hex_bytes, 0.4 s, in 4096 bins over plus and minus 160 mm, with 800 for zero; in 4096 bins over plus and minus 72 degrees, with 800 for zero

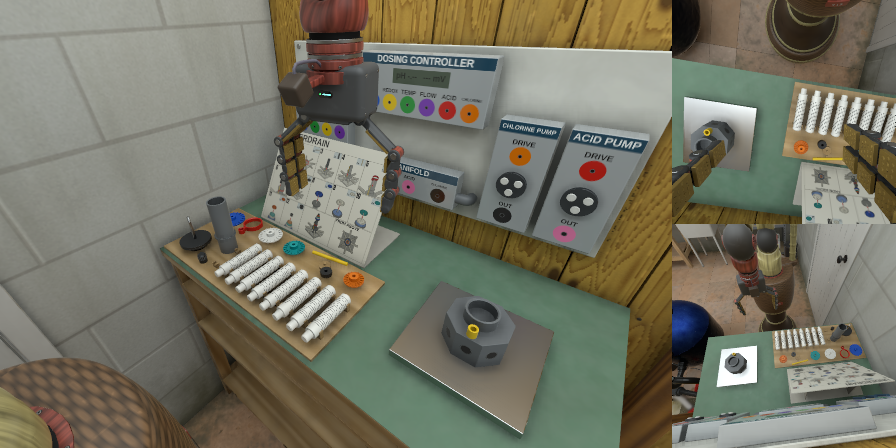R -3 229 403, 0 100 0, -89 0 46, 132. Base. Camera 571, -2 56 83, 100 3 0

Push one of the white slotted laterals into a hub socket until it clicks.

7A48F1C778007F586F579800800800
